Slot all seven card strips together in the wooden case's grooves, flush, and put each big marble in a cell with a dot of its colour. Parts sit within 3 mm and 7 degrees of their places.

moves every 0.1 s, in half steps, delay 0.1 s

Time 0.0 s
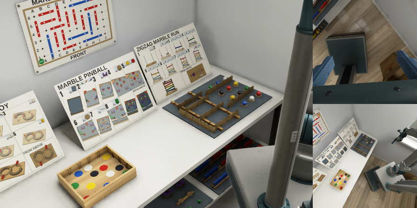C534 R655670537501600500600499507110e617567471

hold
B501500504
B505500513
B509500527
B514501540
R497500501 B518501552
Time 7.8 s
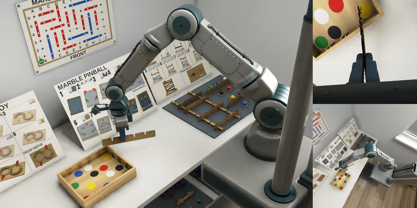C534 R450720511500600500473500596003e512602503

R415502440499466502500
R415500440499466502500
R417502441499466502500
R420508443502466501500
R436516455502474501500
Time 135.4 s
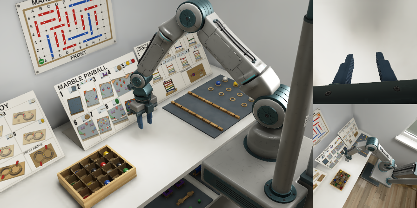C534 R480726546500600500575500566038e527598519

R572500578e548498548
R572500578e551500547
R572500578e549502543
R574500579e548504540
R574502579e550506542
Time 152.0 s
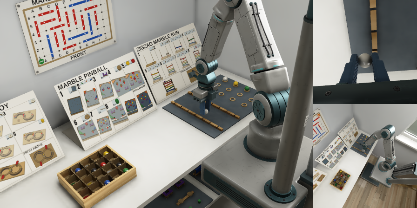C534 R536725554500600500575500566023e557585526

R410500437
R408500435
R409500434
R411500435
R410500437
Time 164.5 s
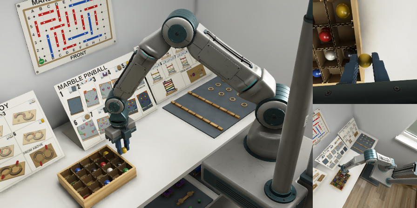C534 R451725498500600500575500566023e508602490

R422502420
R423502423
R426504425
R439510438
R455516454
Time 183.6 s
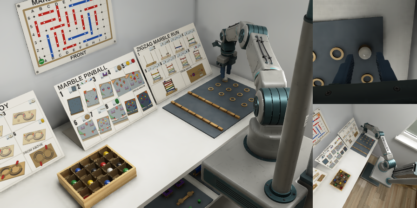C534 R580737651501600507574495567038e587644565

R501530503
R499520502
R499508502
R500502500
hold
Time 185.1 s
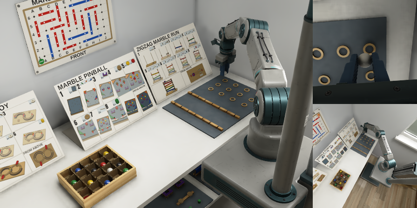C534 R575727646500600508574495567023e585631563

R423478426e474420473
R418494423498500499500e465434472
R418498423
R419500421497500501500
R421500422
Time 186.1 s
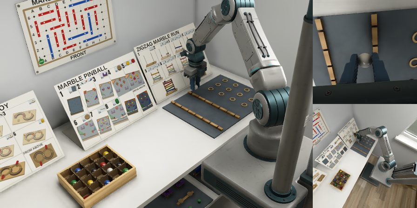C534 R531725604500600506575496566023e562604547

R418500423497500501500
R419500421
R421500422
R421500422498500499500
R418500423
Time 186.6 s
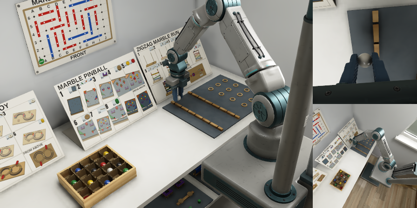C534 R509725583500600504575497566023e547599537

R419502421497500501500
R421502422
R420500424
R418500423
R419500421e455506466
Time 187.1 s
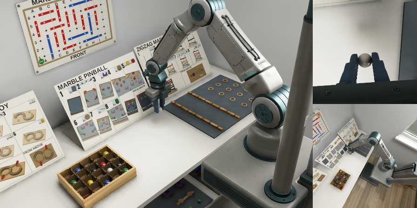C534 R487725562500600503575498566023e533599526

R421500422497500501500e457508467
R421500425e453512462
R418500423e452514460
R419500421
R421500422
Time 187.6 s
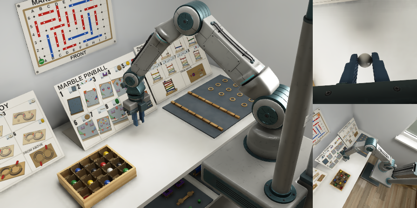C534 R465725541500600502575498566023e520602516

R421502422497500501500
R420500424
R420500424
R419500421
R419500421
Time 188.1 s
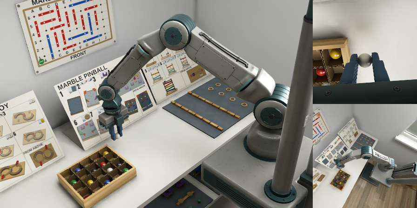C534 R442725519500600501575499566023e508609504

R420500424497500501500
R421502425
R423506426
R437510439
R454514456
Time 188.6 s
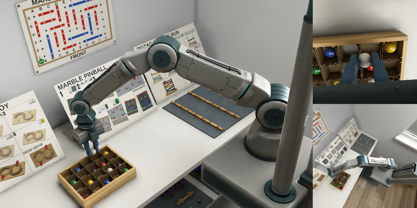C534 R422727499500600500575500566023e497622492

R476510478
hold
hold
hold
R501514503498500499500
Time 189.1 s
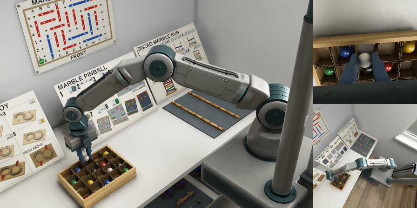C534 R419728497500600500575500566023e495625490

R501524503
R501518503
R502504501500500500510
R502500501500500500508
hold
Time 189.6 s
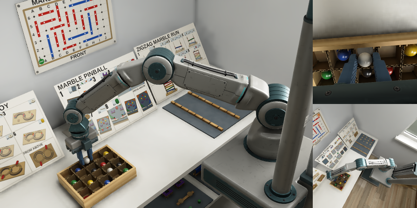C534 R419731497500600500575500566031e494628491

hold
R503496502
R515480509
R533464520500500500507
R560468536
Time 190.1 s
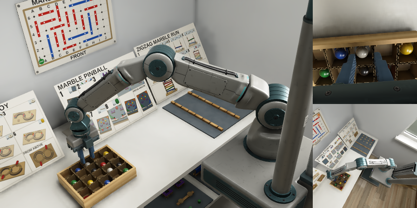C534 R422728499500600500575500566035e497622492

R583484548
R594494554
R595498555e548444540
R594500557e548452540
R594500557e547456538
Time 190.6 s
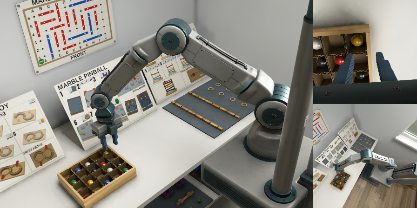C534 R447726514500600499575501566038e509606502

R595500555e547460535
R595500555e548466533
R594502557e548470533
R594502557503500499500e549472534
R594500557e549474534
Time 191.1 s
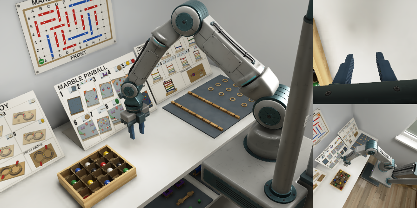C534 R473726529500600500575500566038e523596512

R594500557500500500500e549478534
R594500557e551482535
R594502557
R594502557
R595502555
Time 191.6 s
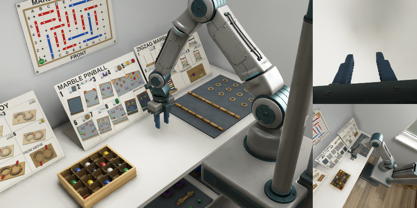C534 R499726544500600500575500566038e537591521

R594500557
R594500557
R595502555
R594502557
R594500557
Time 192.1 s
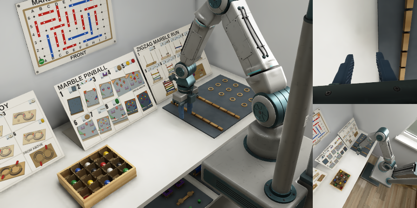C534 R525726559500600500575500566038e554590531

R594500557
R594500557
R594502557
R595502555
R595500555
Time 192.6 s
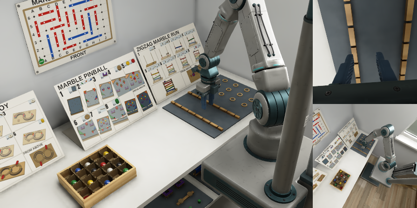C534 R551727575500600500575500566038e572591538

R594500557
R594500557
R595502555e572518515
R594502557
R594502557
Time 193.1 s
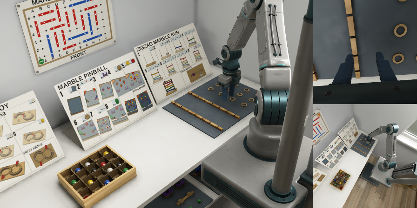C534 R577727590500600499575500566038e592596543

R594500557
R595500555
R595500555
R594504557
R589506554502500501500
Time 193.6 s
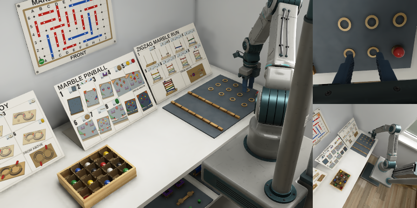C534 R603727605500600499575500566038e607604546

R574512544
R551518531
R526514515
R509504505
hold
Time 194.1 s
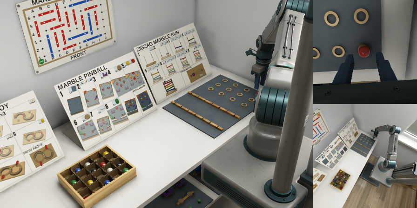C534 R615730612500600500575501566038e614612548

hold
hold
hold
R498518496
R499536495
R500542496
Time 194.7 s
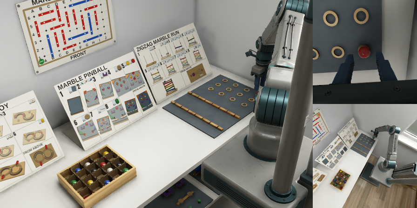C534 R615734612500600500575500567038e614613549

R501536498
R501528498
R500520500
hold
R500502500
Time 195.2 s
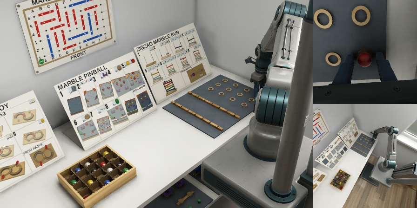C534 R615741611500600500575500567038e614618551

R500500500500500500462
R500500500
hold
hold
R500494500
R500468500
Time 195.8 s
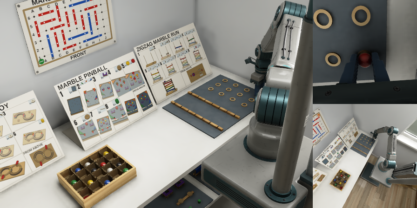C534 R615741611500600500575500567023e614618551

R494440494
R474428477
R449432460
R428454445e466436468
R420480435e460448474
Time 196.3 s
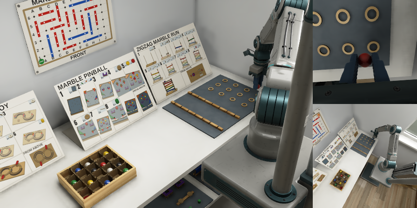C534 R608726606500600500575500566023e609602543

R416496431498500499500e451458480
R414500430
R414500430
R414500430
R414500430
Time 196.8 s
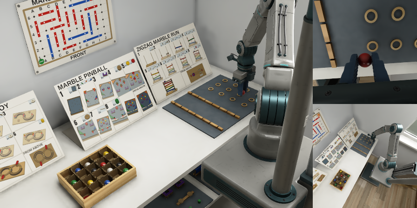C534 R584724587500600500575500566023e594592538

R414502430
R416502431
R416500431
R414500430
R414500430
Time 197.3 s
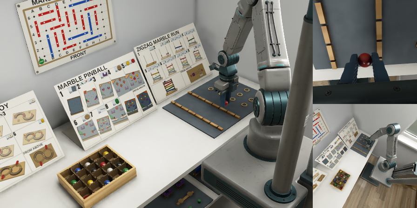C534 R561725567500600500575500566023e576586533

R414502430
R413502431
R413500431
R414500430
R416500431
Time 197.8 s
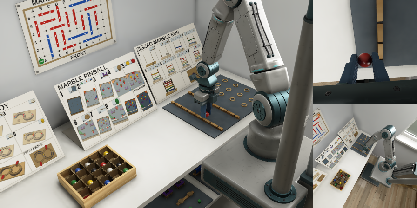C534 R537725549500600500575500566023e556584524

R414502430
R414502430
R416500431
R417500429
R414500430
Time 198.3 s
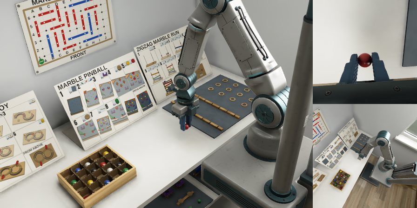C534 R513725530500600500575500566023e538584511

R413500431
R416502431
R416502431e455514459
R414500430
R414500430
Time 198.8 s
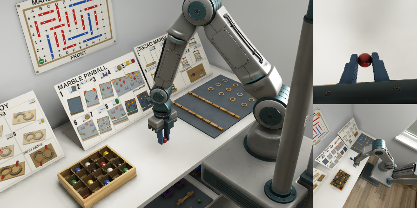C534 R490726510500600500575500566023e525587498

R414500430
R416500431498500499500
R416500431
R416500431
R416502431
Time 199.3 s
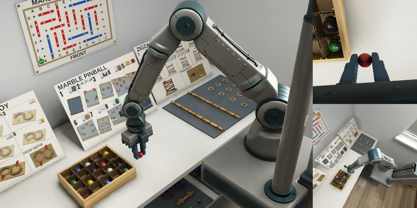C534 R466726491501600500575500566023e513594486

R416500431
R414500430
R413500431
R415502432
R416502431
